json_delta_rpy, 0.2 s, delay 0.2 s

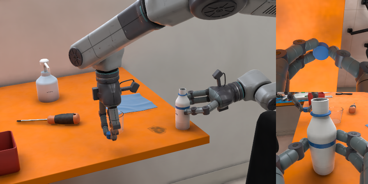R 429 467 63, 11 98 -16, 99 -11 0, 34, tips 0 -25 145, 12 26 146, -12 26 146. L 392 709 57, -1 -1 -100, -100 7 1, 15, tips 0 17 145, 12 -13 146, -12 -17 147. Camera -586 1021 578, 86 -35 -37, -39 -92 -4

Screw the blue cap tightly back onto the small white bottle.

{"right": {"grip": 0.15}, "left": {"position": {"x": 3.6, "y": -21.0, "z": 35.4}, "rotation": {"roll": 0.1, "pitch": -0.1, "yaw": -3.7}, "grip": 0.00}}
